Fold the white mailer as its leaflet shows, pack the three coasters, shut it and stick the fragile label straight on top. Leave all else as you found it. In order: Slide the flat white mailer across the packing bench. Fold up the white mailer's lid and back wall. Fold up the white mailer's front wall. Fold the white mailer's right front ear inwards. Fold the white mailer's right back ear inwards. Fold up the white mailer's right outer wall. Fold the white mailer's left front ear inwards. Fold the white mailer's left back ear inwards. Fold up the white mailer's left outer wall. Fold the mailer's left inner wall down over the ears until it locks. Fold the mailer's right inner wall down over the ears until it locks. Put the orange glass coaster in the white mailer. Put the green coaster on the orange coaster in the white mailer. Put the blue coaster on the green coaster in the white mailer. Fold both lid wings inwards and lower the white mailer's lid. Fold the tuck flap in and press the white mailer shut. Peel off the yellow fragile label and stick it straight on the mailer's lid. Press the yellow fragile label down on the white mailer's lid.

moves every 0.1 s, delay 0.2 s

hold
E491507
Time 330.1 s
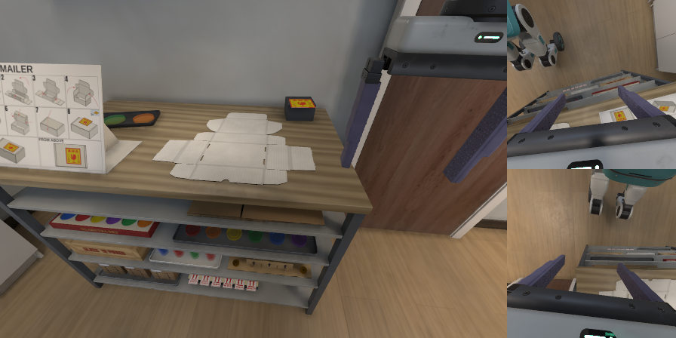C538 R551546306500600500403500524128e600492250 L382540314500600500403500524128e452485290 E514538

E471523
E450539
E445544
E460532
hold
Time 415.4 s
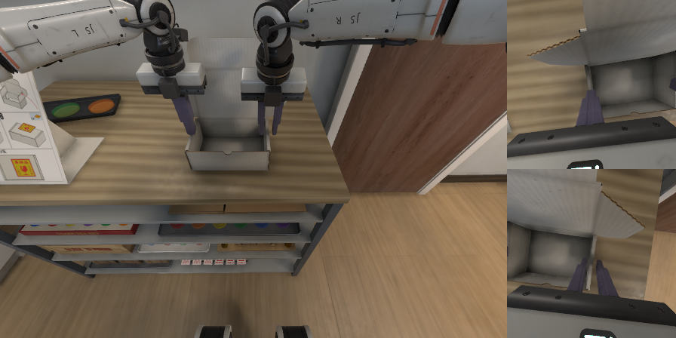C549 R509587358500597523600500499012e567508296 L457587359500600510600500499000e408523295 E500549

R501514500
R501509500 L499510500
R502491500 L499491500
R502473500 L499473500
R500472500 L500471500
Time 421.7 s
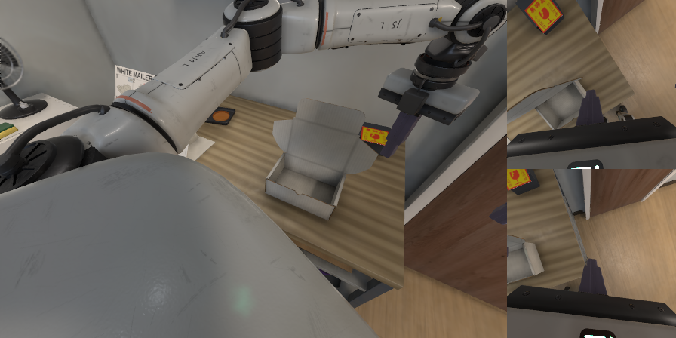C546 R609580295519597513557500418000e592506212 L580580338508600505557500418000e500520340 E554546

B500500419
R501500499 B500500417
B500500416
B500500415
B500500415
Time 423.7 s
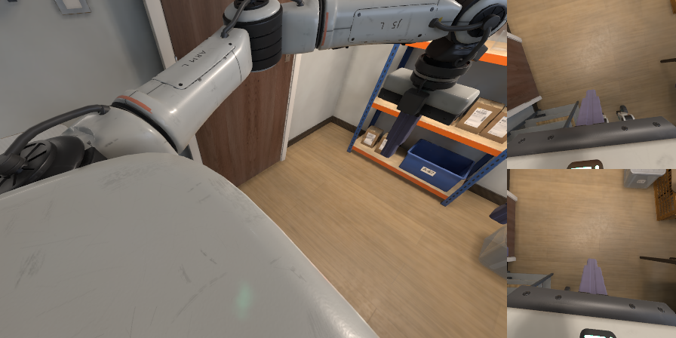C546 R609580295518597513557500418000e591506210 L580580338508600505557500418000e502520340 E554546

L499500501 B500500461
B500500466
B500500471
R499500501 B500500477
B500500483
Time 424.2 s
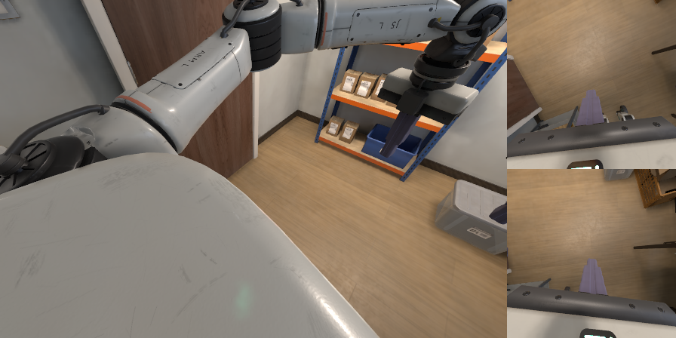C546 R609580295519597513557500418000e591506211 L580580338508600505557500418000e501520340 E554546

R499500501500499500500 L499500501 B500500489
hold
B498500500
B492500504
B484499508
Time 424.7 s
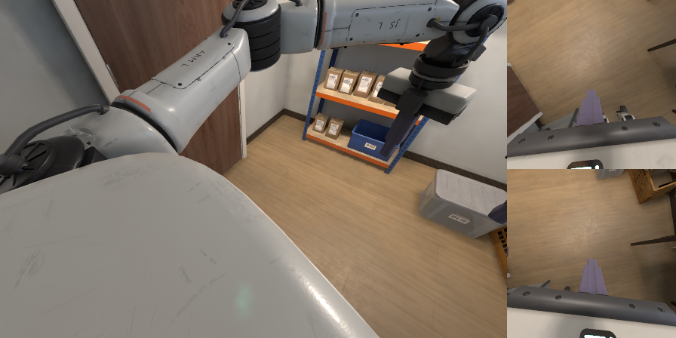C546 R609580296518597513557500418000e591506212 L579580339508600505557500418000e499520340 E554546

B477499511
B470500515
R500499500 B463500518
B457499521
R499499500 L498499500 B451499524
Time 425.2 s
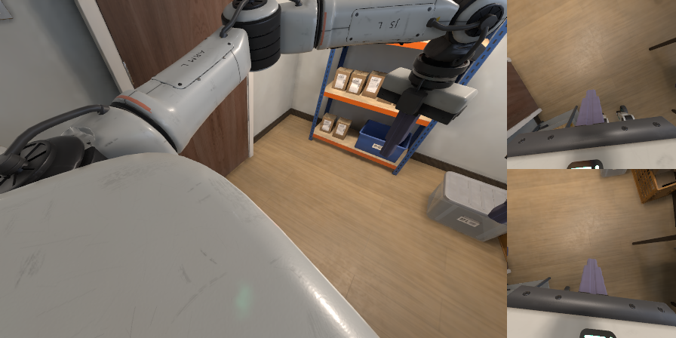C546 R609580296518597513558500418000e591506212 L579580339508600505557500418000e499520340 E554546

B446499527
L499499500 B441498529
R499499500 B438498530
B435498532
B432498534
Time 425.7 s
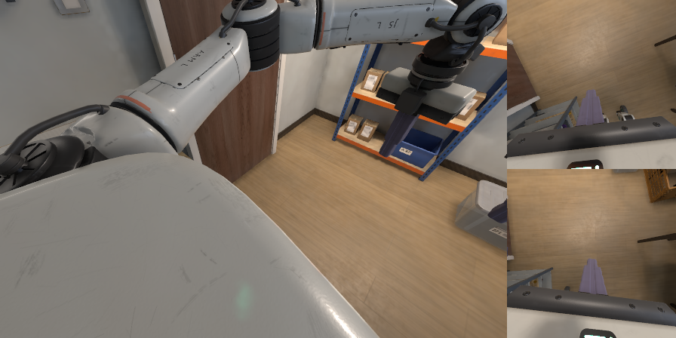C546 R609580296518597513558500418000e591506212 L579580339508600505557500418000e499520340 E554546

B430498535
B429498535
B428498535
B429497535
B431497534
